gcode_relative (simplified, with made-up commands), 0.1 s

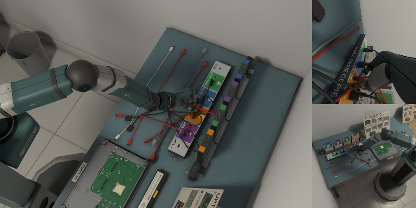R 495 -576 57, -5 -69 -73, 96 -23 15, 2, tips 12 35 125, 16 58 126, 6 45 62. Base. Camera -150 -756 1431, 39 23 -89, 37 -93 -7

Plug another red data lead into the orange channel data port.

G91 G1 X0.2 Y0.1 Z-1.5 A0.0 B0.0 C0.0 S0.1
